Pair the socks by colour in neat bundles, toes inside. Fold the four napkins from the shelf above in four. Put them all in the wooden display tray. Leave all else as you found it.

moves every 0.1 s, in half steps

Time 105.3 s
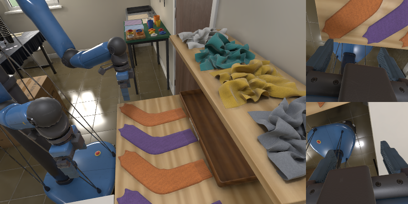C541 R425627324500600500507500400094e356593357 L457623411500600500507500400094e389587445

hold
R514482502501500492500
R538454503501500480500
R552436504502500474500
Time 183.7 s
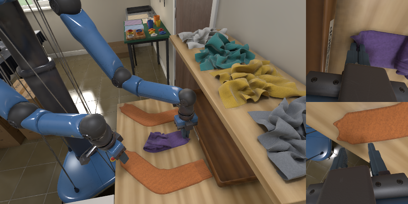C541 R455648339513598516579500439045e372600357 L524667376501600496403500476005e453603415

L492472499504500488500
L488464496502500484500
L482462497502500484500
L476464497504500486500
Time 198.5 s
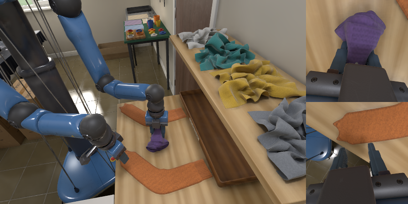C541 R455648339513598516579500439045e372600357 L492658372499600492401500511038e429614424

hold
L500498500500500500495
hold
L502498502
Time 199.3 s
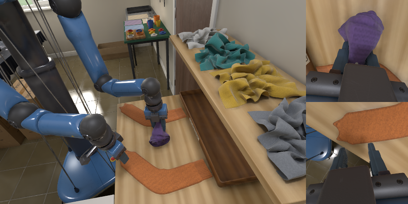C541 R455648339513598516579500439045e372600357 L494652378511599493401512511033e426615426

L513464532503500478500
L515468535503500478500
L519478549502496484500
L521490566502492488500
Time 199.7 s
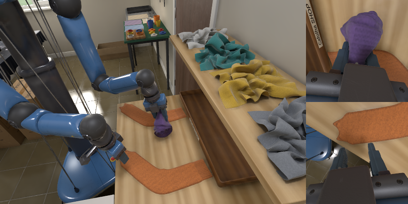C541 R455648339513598516579500439045e372600357 L498646388525597495404526509033e421617430

L522496574500492488500
L523496576500492488500
L523496576499490490500
L523496576499490490500
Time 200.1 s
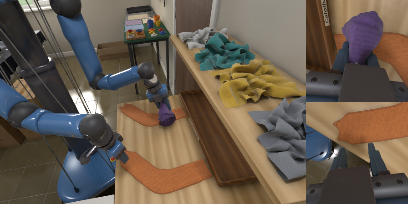C541 R455648339513598516579500439045e372600357 L503645405534594496406534502033e415618436

L524496574502490488500
L524496574502490488500
L524496574500492488500
L521496576499492490500
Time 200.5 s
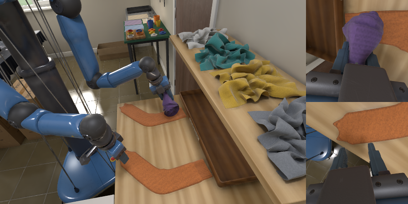C541 R455648339513598516579500439045e372600357 L508644419541591499409541497033e411618438

L521494576501490490500
L522494572501490490500
L514498544501494492500
L504500515
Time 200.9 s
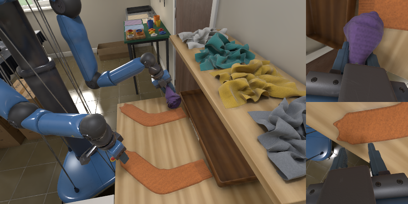C541 R455648339513598516579500439045e372600357 L512644434547588501412547491033e410618439

hold
hold
hold
hold
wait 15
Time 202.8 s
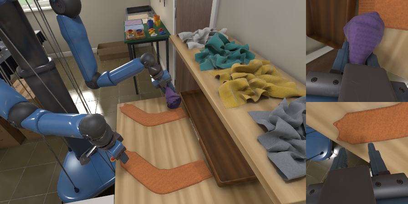C541 R455648339513598516579500439045e372600357 L512644433547588502412547491033e409618439

L511490506501500490500
L525480510503500480500
L529478512503500476500
L529478512504500474500
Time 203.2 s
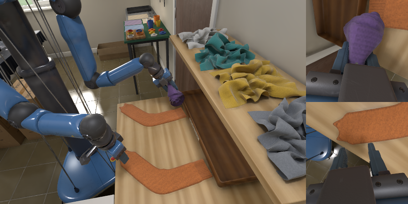C541 R455648339513598516579500439045e372600357 L517641435557582503418557492033e408618439

L529478512504500474500
L531480513503500478500
L553488514500500486500
L579496515
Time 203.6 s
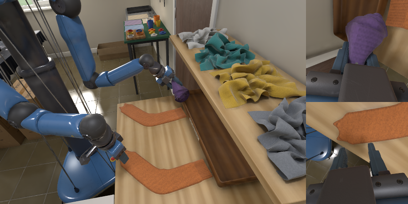C541 R454647339513598516579500439045e372600357 L525637438569572504428569493033e408618439

L589500515
L589502515
L587502515
L581502516500500502500
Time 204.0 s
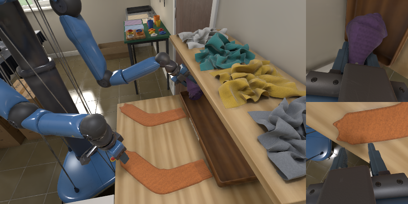C541 R455648339513598516579500439045e372600357 L543637441569572504428569493033e427616439

L555512510499500510500
L530524504499500518500
L518530503499500524500
L518532503497500524500
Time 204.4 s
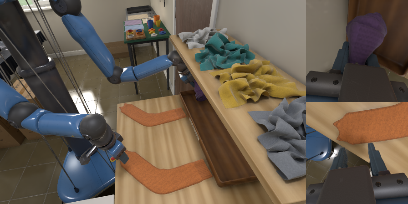C541 R455648339513598516579500439045e372600357 L554642443560580504420560493033e441612439

L518532503497500524500
L516532502497500524500
L504530501496500526500
L492530499496500526500
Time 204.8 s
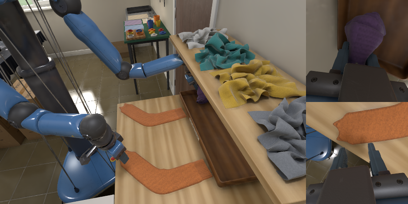C541 R455648339513598516579500439045e372600357 L558650443544590501410544491033e453607440

L488532498496500526500
L488532498496500526500
L490528499497500522500
L490526499498500516500
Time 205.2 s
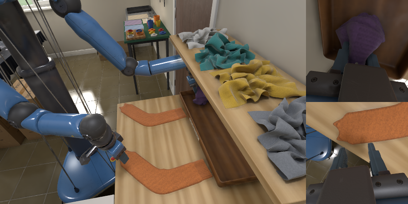C541 R455648339513598516579500439045e372600357 L555657443526596499404526491033e460602441

L490526499498500514500
L490524499498500512500
L494514499499500508500
hold
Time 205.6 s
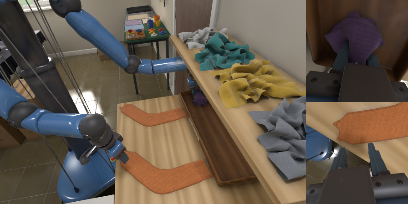C541 R455648339513598516579500439045e372600357 L554661443518598498402518490033e463600441

hold
hold
L498502500500500500512
L494500499
L490498499500500500525
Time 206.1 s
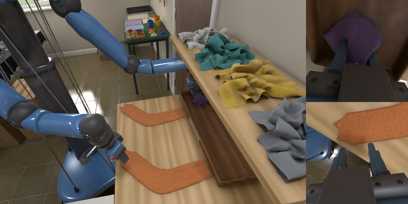C541 R455648339513598516579500439045e372600357 L553661443518598497402518490046e463600441

L488498498
L490498499500500500517
L492496499
L490496499500500500512
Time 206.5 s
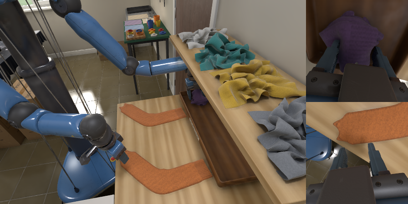C541 R455648339513598516579500439045e372600357 L551661442518598497402518490070e460602441

L490496499
L490496499500500500512
L492496499
L492494499
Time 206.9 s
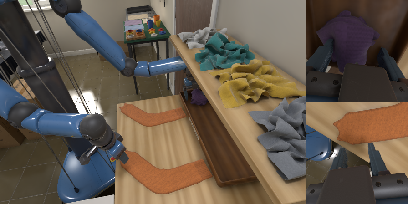C541 R455648339513598516579500439045e372600357 L549660442518598497402518490094e458603440

L490482499501500494500
L490468499502500488500
L490462499502500486500
L488462498502500486500
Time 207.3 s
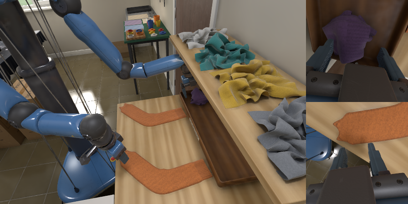C541 R455648339513598516579500439045e372600357 L546653442526596499404526490094e453607440

L476470497502500486500
L465478493502500484500
L459482492503500482500
L457482492503500482500
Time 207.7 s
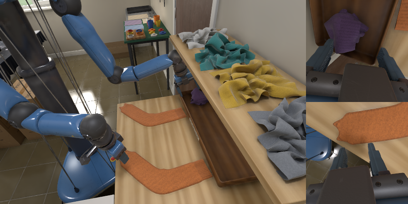C541 R455648339513598516579500439045e372600357 L538648440539592500408538491094e440612439

L457480490503500482500
L461482490502500484500
L476490497501500490500
hold
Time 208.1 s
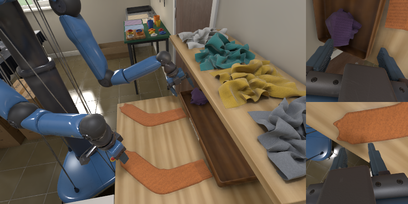C541 R455647339513598516579500439045e372600357 L531645439547588502412547492094e427616438

L502500500
hold
L497498493498500502489
L474496468493500509500
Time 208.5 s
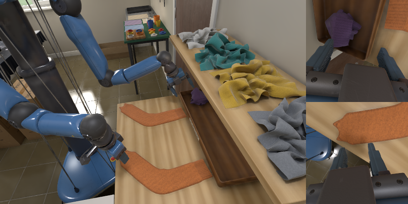C541 R455648339513598516579500439045e372600357 L531645437546589500412546491092e427616438

L452494439488498516477
L442494425485498518500
L442494423485498518489
L442494423485498520500
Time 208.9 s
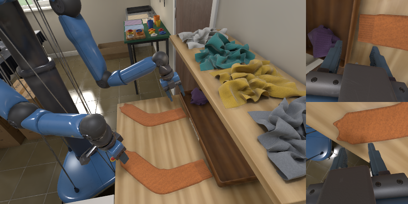C541 R455648339513598516579500439045e372600357 L518644421534594492407532485060e425616437

L448496424485498520500
L475502420486498514497
L504508414489498508495
L517510412489498506500
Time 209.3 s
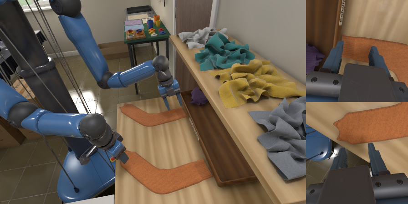C541 R455647339513598516579500439045e372600357 L515645403525595483404522481055e427616434

L519510414489498506497
L519510414489498506500
L519510414489498504497
L517510413489498504500
